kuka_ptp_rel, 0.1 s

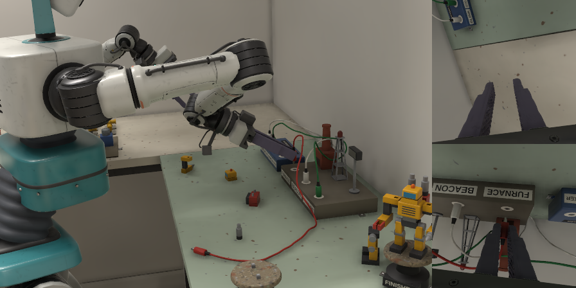R joints 99 25 -122 111 -143 96 -51, 569 -224 881, 72 -48 -50, 56 83 1, 12. L joints 52 49 -36 118 -123 87 -70, 549 209 955, 59 -22 -77, -66 41 -63, 31. Torso joints 299. Base. Camera -328 -1183 1348, 54 78 -31, 81 -59 -5

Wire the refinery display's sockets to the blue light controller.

R: PTP_REL {A1 -0.23, A2 -0.23, A3 -0.21, A4 -0.18, A5 -0.28, A6 0.12, A7 0.16}
R: GRIP(0.0)
